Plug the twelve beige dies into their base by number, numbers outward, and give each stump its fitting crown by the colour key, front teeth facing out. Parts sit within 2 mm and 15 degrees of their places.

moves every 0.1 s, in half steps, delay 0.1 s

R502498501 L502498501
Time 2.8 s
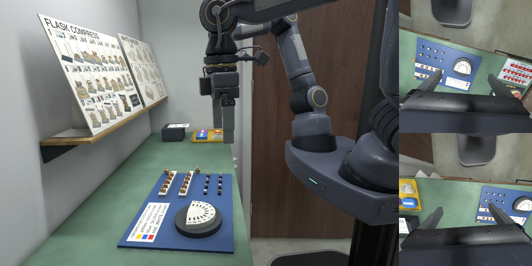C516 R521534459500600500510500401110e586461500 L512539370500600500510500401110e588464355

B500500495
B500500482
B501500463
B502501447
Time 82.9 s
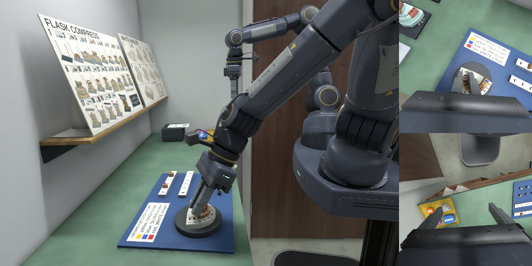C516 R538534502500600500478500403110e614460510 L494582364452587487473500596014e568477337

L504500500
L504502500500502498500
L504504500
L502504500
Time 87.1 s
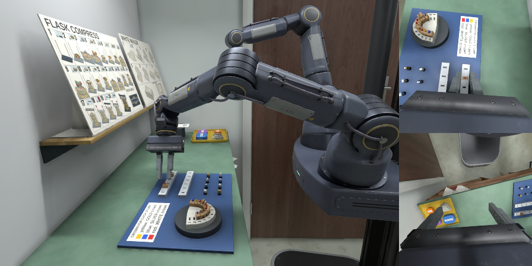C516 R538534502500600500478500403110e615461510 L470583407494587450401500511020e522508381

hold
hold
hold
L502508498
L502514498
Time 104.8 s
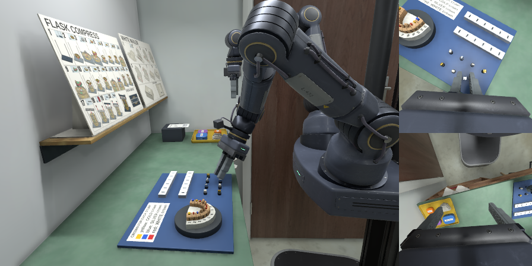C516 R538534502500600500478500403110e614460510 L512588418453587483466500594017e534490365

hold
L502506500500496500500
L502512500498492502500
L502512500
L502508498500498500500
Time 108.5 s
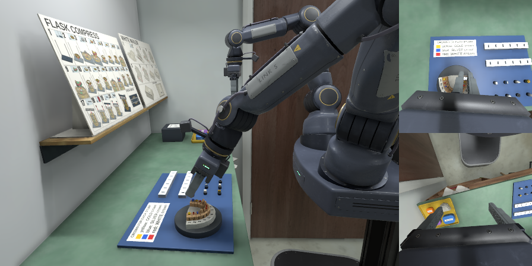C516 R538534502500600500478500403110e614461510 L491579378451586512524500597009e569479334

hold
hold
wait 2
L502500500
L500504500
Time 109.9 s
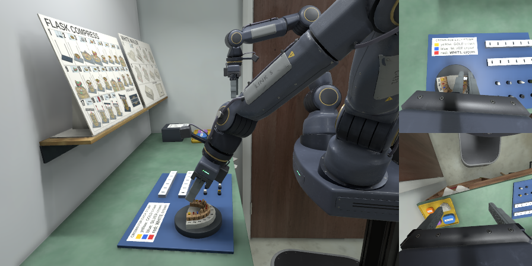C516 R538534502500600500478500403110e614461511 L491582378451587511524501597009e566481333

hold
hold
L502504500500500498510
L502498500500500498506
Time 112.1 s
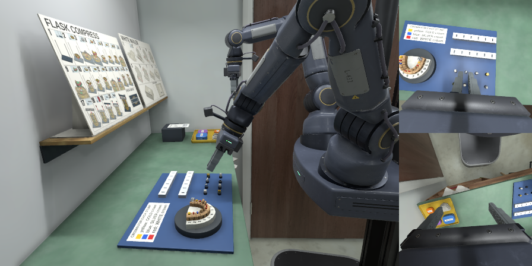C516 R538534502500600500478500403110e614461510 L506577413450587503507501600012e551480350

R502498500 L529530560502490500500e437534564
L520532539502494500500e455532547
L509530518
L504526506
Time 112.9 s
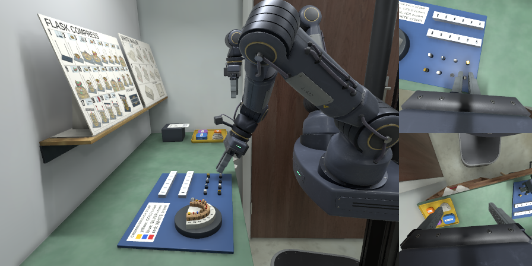C516 R538534502500600500478500403110e614461510 L513587427450587500499500600012e535490365

L502516498500504500500
L502516500
L502510500
hold
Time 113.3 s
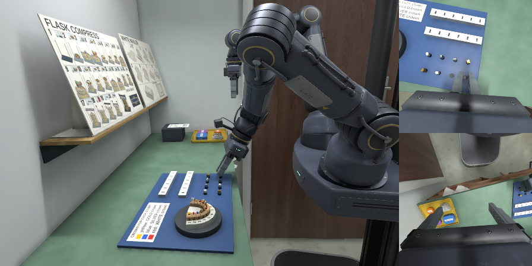C516 R538534502500600500478500403110e614461510 L513590427450587500501500600012e534491365

hold
hold
L500500500500500502488
hold
hold
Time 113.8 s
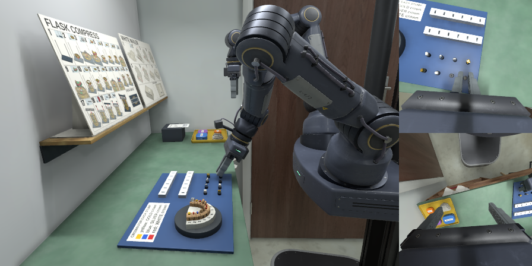C516 R538534502500600500478500403110e614461510 L513590427450586500501500600012e533492366

hold
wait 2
L502496500
L502490500
L502490500
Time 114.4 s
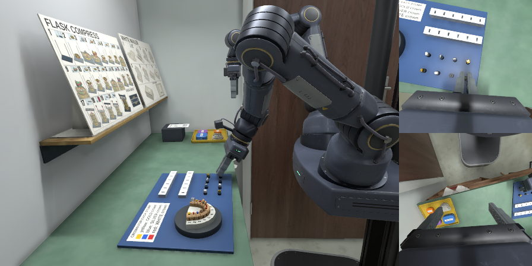C516 R538534502500600500478500403110e614461510 L513590427450586500501500600005e533492366

L502494498
hold
hold
hold
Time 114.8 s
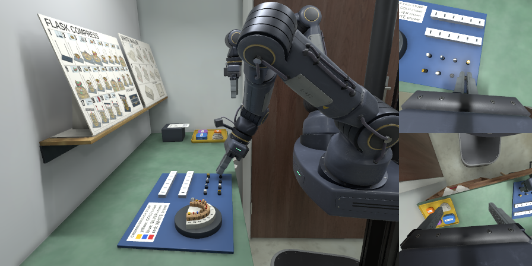C516 R538534502500600500478500403110e614461510 L513589427450586500501500600005e534491365

L502488500
L502476498500498500500
L499466486500492500500
L494462470500484500500
L489460443500468500500e536472468
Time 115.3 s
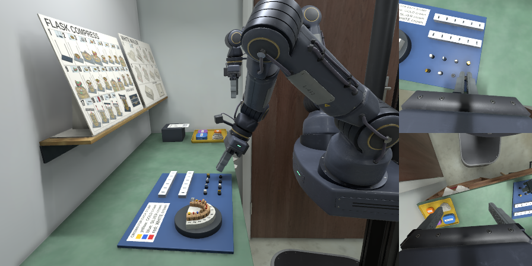C516 R538534502500600500478500403110e614461510 L513585426450586499499500600005e537488364

L483464419500454500500e540472462
L480470401500442500500e542474464
L478474391500438500500e542476466
L480482387498436500500e536482470
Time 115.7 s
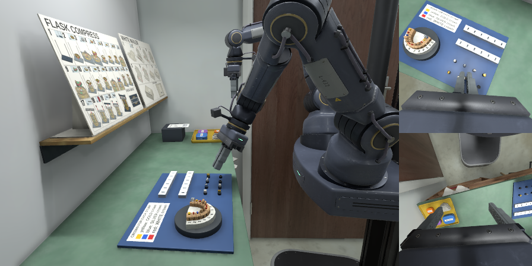C516 R538534502500600500478500403110e614461510 L509578411452587485469500595005e545481357

L480486387498436500500e531488474
L480490387500434500500e525494475
L480492391500436500500
L482500397498440500500
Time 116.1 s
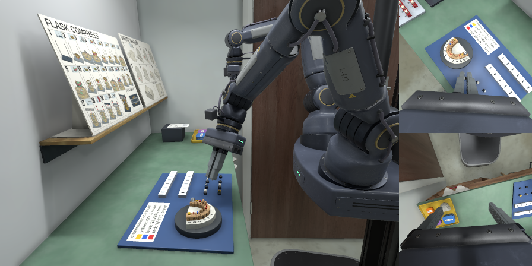C516 R538534502500600500478500403110e614461510 L505575387465587465429500571005e553478350

L485506417498452502500
L491512438500464502500
L496518464500478500500
L499524482
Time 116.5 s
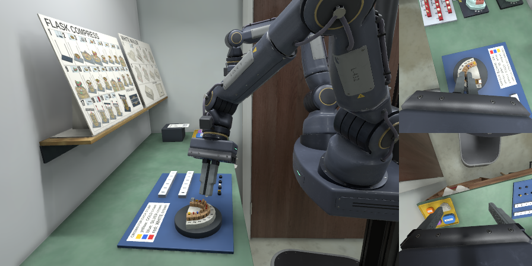C516 R538534502500600500478500403110e614460510 L501576369479587454409500541005e554479347

L500522496
L502512500
L502504502
hold
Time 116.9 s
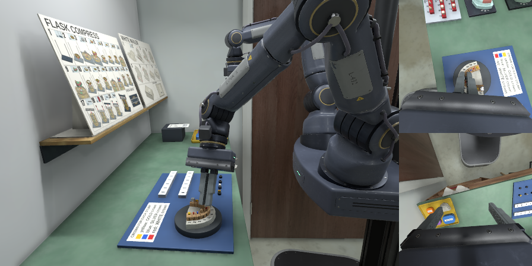C516 R538534502500600500478500403110e614460510 L501580367482587453407500537005e551481347

hold
L502498500500498500500
L502500502
L502504502
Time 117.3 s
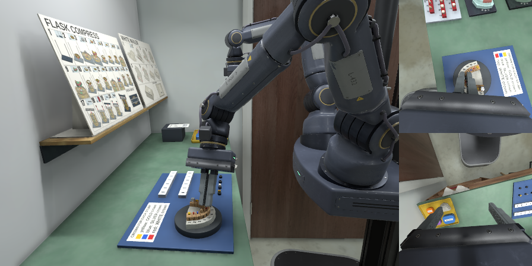C516 R538534502500600500478500403110e614460510 L501580367482587453407500536005e551482347

L502504500
L502504500
L500502502
L502502500
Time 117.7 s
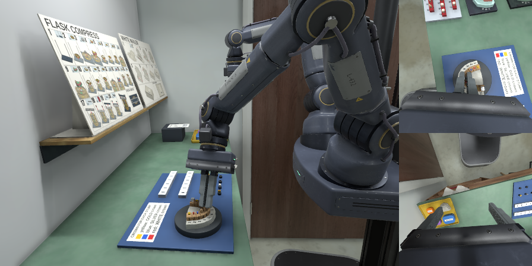C516 R538534502500600500478500403110e614460510 L501582367482587453407500536005e550482347

L502504498
L502508498
L502510500
hold
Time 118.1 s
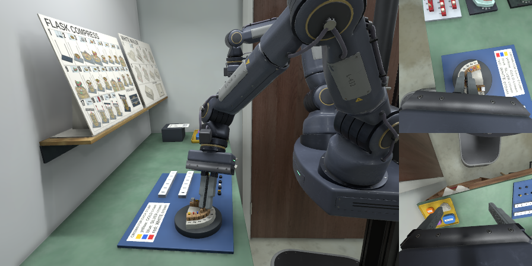C516 R538534502500600500478500403110e614460510 L501582367482586453407500536005e550483347

hold
L502502500502500500510
L502498500502500500508
Le502504492
hold
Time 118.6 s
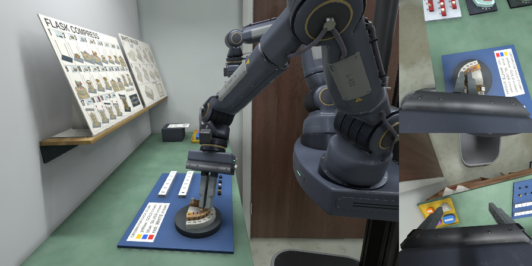C516 R538534502500600500478500403110e614461511 L501582367482586453407500536005e550483347

hold
hold
hold
hold
L502484500
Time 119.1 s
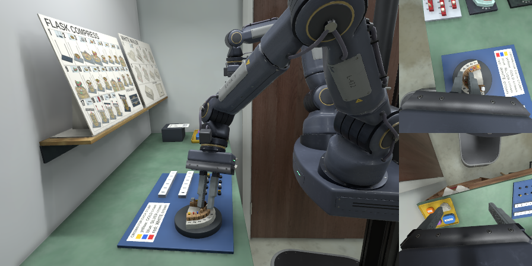C516 R538534502500600500478500403110e614460510 L501582367482587453407500536013e550483346

L502472502
L507466518500496500500
L514474539500492500500
L524484573500484500500
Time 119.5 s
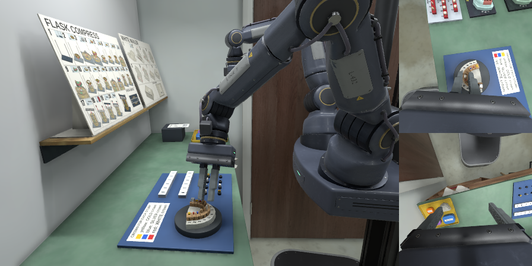C516 R538534502500600500478500403110e614460510 L501578368483587453406500535013e552481347

L534496598500480500500
L539514614500476500500e434532564
L538530606500478500500e432542566
L528540577500484500500
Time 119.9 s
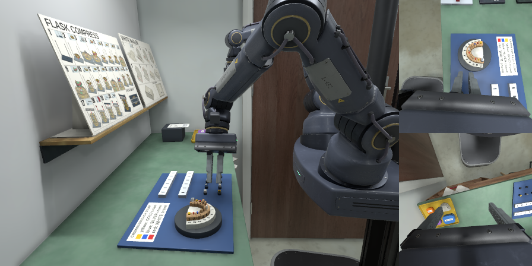C516 R538534502500600500478500403110e614460510 L508578390490587451402500520013e543484357

L519542551500490500500
L509536522500494500500
L504528506
L502516500
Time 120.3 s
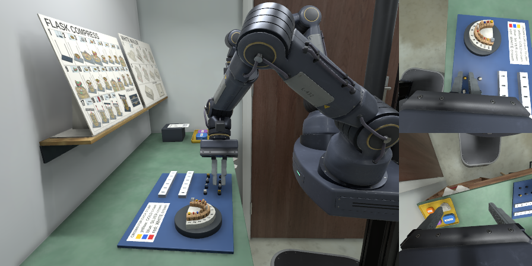C516 R538534502500600500478500403110e614461510 L511586399493586450401500513013e534491366

hold
hold
hold
L500506498500498500500
L500512498500496500500
